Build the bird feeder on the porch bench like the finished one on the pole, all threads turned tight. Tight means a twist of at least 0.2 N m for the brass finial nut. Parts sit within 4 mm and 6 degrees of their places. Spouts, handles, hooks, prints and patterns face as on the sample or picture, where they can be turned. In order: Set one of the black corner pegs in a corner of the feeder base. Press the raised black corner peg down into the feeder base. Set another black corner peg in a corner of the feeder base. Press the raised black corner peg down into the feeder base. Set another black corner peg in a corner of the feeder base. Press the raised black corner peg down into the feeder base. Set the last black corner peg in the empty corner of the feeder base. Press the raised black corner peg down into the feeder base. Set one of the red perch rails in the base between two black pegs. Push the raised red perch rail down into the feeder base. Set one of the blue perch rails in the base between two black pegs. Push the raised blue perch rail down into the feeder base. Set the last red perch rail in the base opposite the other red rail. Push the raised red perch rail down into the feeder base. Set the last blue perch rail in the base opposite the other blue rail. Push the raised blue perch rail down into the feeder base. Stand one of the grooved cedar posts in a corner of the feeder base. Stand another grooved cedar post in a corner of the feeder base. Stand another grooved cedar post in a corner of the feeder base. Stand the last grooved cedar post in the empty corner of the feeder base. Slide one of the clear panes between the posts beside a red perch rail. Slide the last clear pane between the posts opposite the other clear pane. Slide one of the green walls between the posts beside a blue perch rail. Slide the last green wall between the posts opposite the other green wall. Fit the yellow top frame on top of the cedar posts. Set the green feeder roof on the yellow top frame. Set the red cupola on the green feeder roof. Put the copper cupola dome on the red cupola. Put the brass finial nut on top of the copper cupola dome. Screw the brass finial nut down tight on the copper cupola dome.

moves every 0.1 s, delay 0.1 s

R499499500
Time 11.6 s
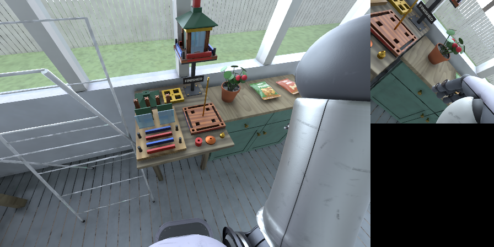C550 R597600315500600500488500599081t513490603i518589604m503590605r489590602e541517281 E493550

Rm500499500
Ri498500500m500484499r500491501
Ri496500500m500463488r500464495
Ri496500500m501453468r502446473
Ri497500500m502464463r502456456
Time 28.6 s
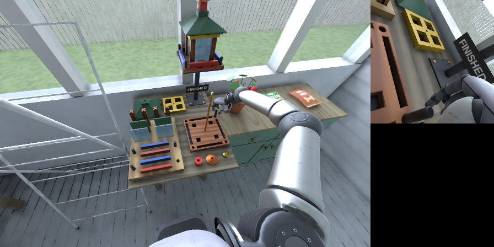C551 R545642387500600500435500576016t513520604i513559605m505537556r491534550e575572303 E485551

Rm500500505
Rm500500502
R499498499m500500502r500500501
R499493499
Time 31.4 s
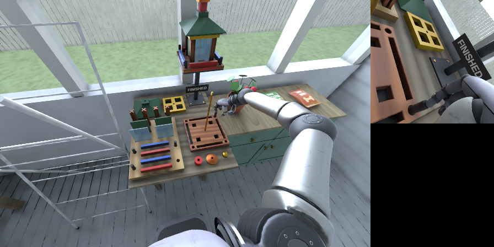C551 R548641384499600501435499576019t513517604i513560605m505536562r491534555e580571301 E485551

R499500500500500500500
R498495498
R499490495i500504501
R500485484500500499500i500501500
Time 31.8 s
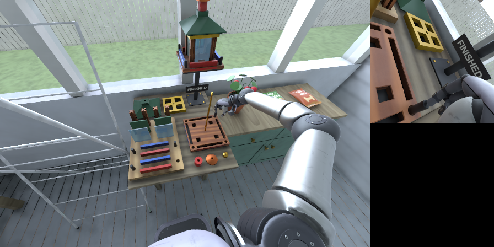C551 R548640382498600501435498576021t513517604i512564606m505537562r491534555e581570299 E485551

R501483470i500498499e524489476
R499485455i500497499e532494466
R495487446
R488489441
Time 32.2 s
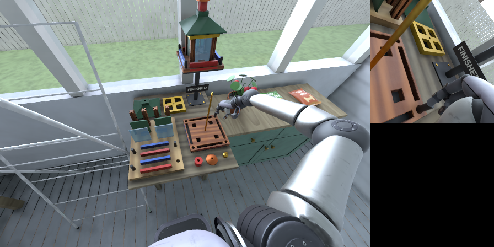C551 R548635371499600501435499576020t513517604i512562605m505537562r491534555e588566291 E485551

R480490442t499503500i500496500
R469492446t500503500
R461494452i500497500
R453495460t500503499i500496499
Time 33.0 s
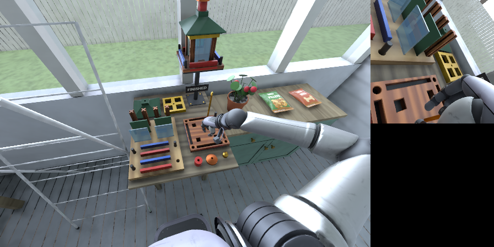C551 R523630340501600501435500576009t513524603i513554605m505536561r491534555e597567279 E485551

R438504489
R439506493
R441509496
R448512500i499500500
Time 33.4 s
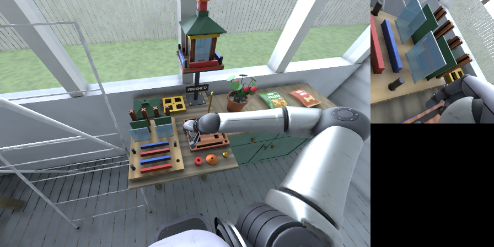C551 R501632336501600500435500576013t513521604i513558605m505536562r491534555e584559294 E485551

R458514502
R473514502
R486512501500499500500
R495508500
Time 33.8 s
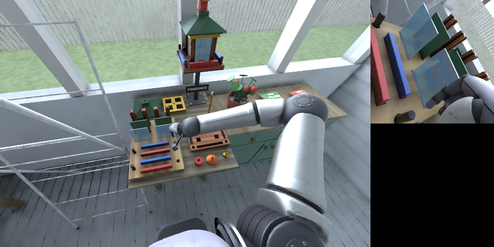C551 R488637337500600500435500576014t513521604i512558605m505536562r491534555e570559305 E485551

hold
hold
hold
R499506499
R499514499
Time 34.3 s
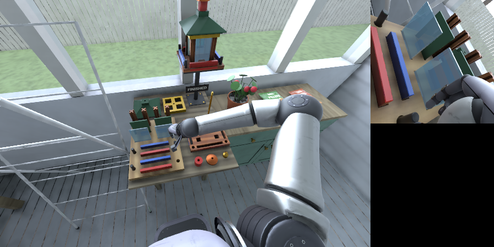C551 R487639337500600500434500575014t513521604i512558605m505536562r491534555e568560306 E485551

R499519498
R500518499
R500511499
R500505499501500501500
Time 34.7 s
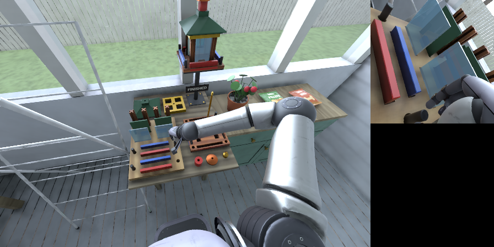C551 R487644337500600500434500575014t513521604i512558605m505536562r491534555e567563307 E485551

hold
Rt500503500i500496500
Rt500504500
Ri500495500
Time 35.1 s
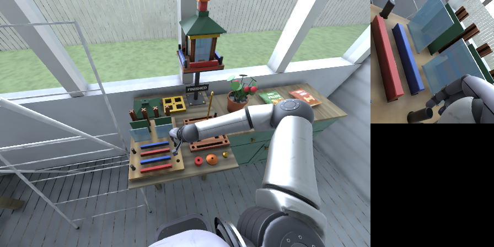C551 R487646337499600500434499575013t513521604i512557605m505536562r491534555e567565307 E485551

Rt500503500i501495500
Rt500503500i501495500
Rt500503500i501495500
Rt500503500i500495500
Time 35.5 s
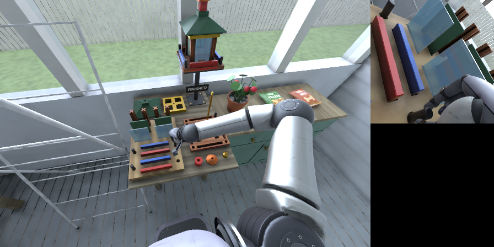C551 R487646337499600500434499575006t513525604i513551605m505536562r491534555e567565307 E485551

Rt500501500i500498500
Rt501506498i501493497m500500499r500500499
Rt501512496i502489495m500500497r500500497
R499498499t501514496i502488495
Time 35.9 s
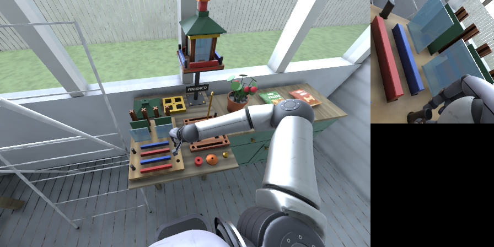C551 R487646337499600501434499575004t513526604i513549606m505536562r491534555e567565307 E485551

R499493499t501514496i502488496m500500497
R499486499m500500497r500500498
R502477500500501500500i502487495r500500498
R507470503500503500500t501512496m500500497r500500498
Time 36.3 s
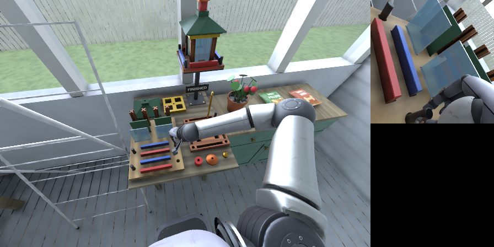C551 R487644337499600501434499575003t513528604i514549605m505537558r491534552e568563307 E485551

R516469512500508499500
R524472522500513499500m500500498r500501498e517490488
R527479535500516500500m500500498
R526487545500518500500
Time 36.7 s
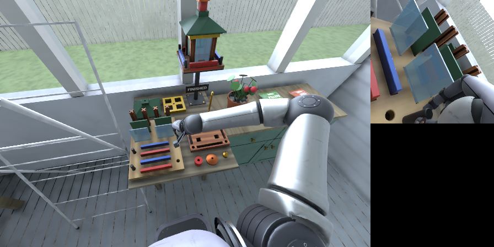C551 R492634341500600501441499580003t513527604i513548605m505537556r491534550e572558304 E485551

R521495551500519500500m500501498r500501498
R516501553500519500500
R510507554500519500500
R505510552500518500500
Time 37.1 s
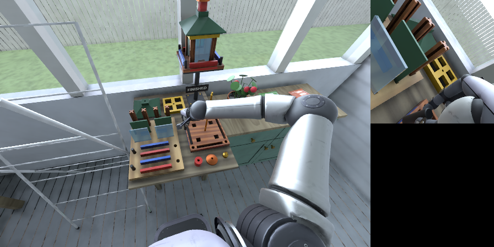C551 R500631358500600500460500592003t513527604i513548605m505538553r491535548e571558304 E485551

R501514545500514500500
R498515536501511500500
R498516522
R498514511
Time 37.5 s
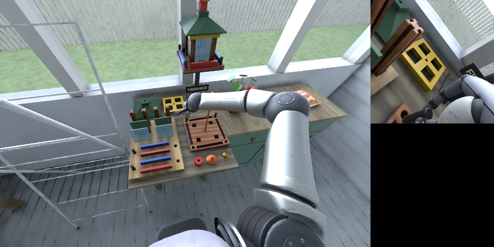C551 R502636375499600499478500598003t513527604i513548605m505538553r491535547e561561309 E485551

R499509503
hold
hold
hold
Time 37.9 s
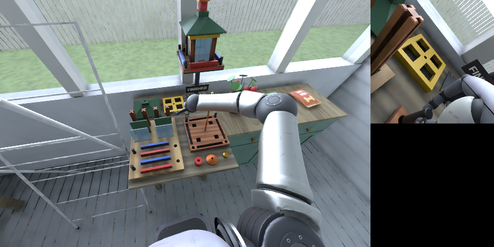C551 R502640378499600500481500598003t513527604i513548605m505538553r491535547e558563311 E485551

hold
R499500499499500499500e501504500
R498502499e499505501
R498504500
R499505500
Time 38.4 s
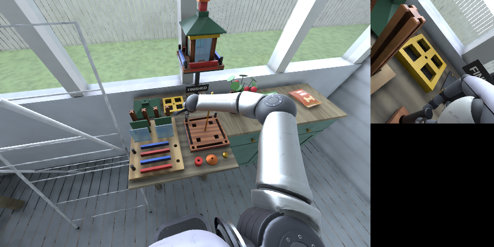C551 R501640378500600499480501598003t513527604i513548605m505538553r491535547e558564311 E485551

R499505499
R500505498
hold
hold
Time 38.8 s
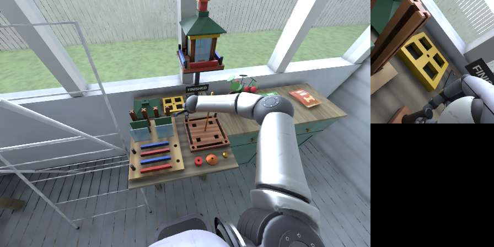C551 R501642378500600499481501598003t513527604i513548605m505538553r491535547e558565311 E485551

R500502499499500500500
hold
hold
R499501499t502513496i502488496r500501500
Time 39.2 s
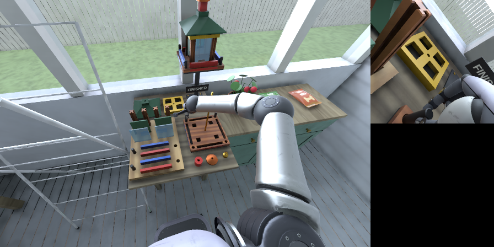C551 R501642378500600499481501598003t512527604i513548605m505538553r491535547e558565311 E485551

hold
R499500499
R499499499t502510497i502491497
Rt500503499i500497499
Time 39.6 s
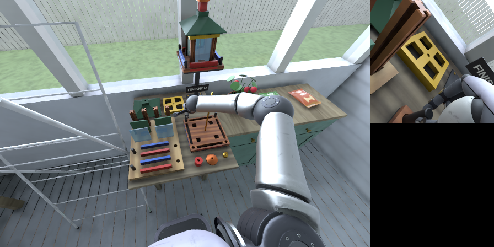C551 R501642378500600499480501598003t513527604i513549605m505538553r491536547e558565311 E485551

Rt500499500i500501500
Rt500498500i500502500
Rt500497500i500503500
Rt500496500i499504500
Rt500491500i499511500m500498503r500498503
Rt500493500m500499503r500498505
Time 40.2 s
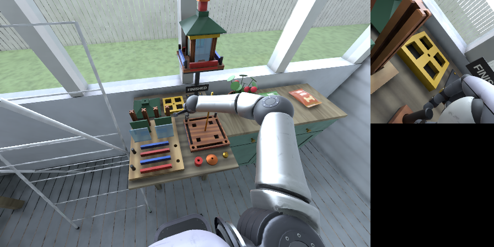C551 R501642378500600499481501598009t512524604i513552605m505538553r491536547e558565311 E485551

Rm500499506r500498506
Ri500502500m500500505r500499505
R500498499m500500505
R500494499m500500503r500500502
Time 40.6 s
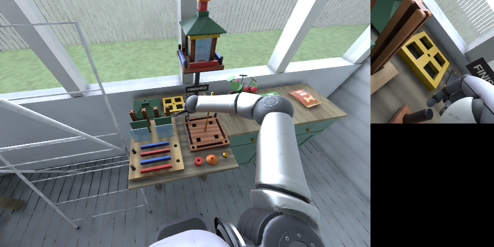C551 R501642378500600499480501598019t512517604i512562605m505536559r491534553e558565311 E485551

R500489498
R499485498m500500501
R500484497
R501488492
